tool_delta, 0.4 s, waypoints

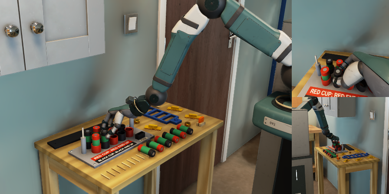R -135 563 1106, -49 79 -37, -59 0 80, 11, tips 15 29 124, 15 65 125, 7 44 63. Base. Camera 628, 1 35 93, 100 -2 0

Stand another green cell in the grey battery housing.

R500500500500500500506t500496500i500504500m500500500 B500500500
